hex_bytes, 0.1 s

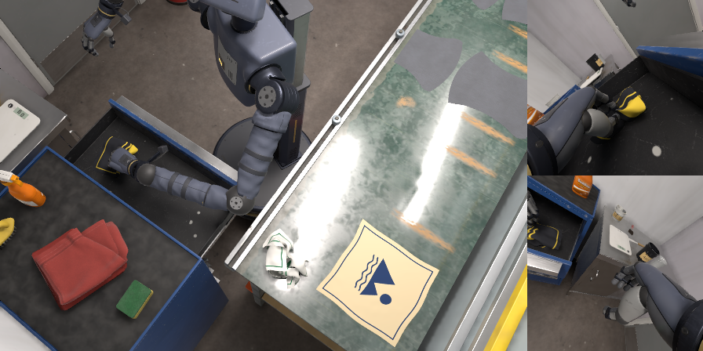R -592 1341 1048, -7 100 -5, -82 -8 -57, 46, tips 15 16 124, 21 77 125, 4 78 125, -12 78 122, -28 80 109. L -524 1503 683, -33 92 23, 75 40 -53, 0, tips 16 -51 119, 23 -60 126, 5 -57 125, -12 -53 121, -28 -54 109. Base. Camera 1581, -1 92 38, 100 2 0

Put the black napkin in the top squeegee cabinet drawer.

80080080080080080083B8008008008008008008008008008008008008008008007FF84C80982280080BFFF800800800800800800800800800800800800800800800800800800
